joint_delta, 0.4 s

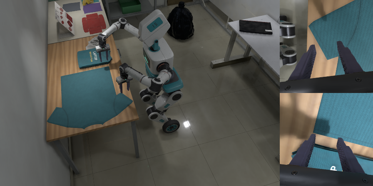R joints 121 46 -110 92 -73 89 -54, 506 -265 122, 8 -1 -100, 99 12 8, 52. L joints 131 50 -111 113 114 -87 -19, 412 216 140, 8 -1 -100, 97 23 8, 52. Torso joints 227. Base. Camera 582 1517 1580, -15 -64 -75, -96 28 -5

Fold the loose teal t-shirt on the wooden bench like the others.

R451491479482500476560491 L432496466516462546377491 B500500500
